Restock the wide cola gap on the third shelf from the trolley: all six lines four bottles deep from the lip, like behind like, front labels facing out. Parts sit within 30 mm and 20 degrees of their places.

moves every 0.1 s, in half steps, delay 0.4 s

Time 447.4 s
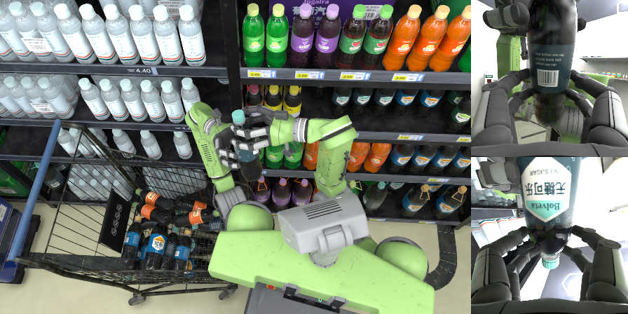C562 R490725389406523525469474409067t519459646i518543646m482530646r482472646e559786359 L494750382560466428421492439056t518536646i518465646m482464646r482536646e481818370

R513498491501502502500i500498500 Li501550476m501551476r501449477
R513498491 Li501550476m501551476r501449477
Li501550477m501551477r501449478
Li501550477m501551477r501449478
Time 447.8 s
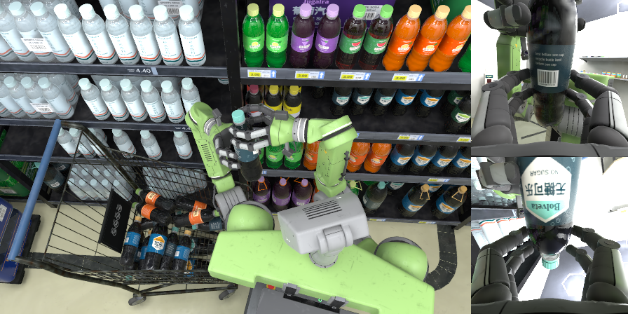C562 R490725389406523525469474409061t519462646i518540646m482537647r482463646e559786359 L494750382560466428421492439056t518536646i518465646m482464646r482536646e481818370

Li501550477m501551477r501449478
Ri500499500m500499500r500501500 Li501550477m501551477r501449478
R501500496t500506500i500493500m500493500r500507500 Li501550477m501551477r501449478
R501502496500498500500t500512500i500488500m500488500r500512500 Li501550476m501551476r501449477
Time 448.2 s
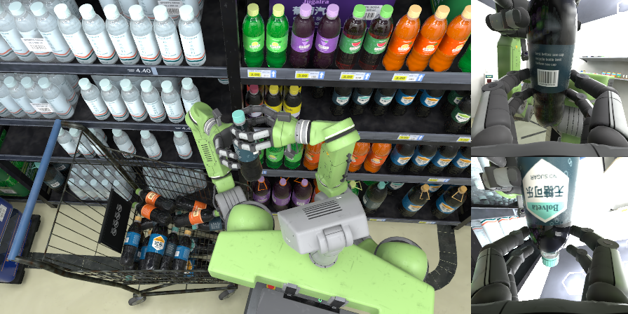C562 R492725389406522526468474409060t519463646i518538647m482537647r482463646e559787358 L494750382560466428421492439056t518536646i518465646m482464646r482536646e481818370

Rt500499500i500501500m500488500r500512500 Li501550477m501551477r501449478
Ri500501500m500488500r500512500 Li501550477m501551476r501449478
Rm500488499r500512500 Li501550477m501551476r501449478
R501496496m500488500r500512500
R501494496t500511498i500485497m500488495r500511495
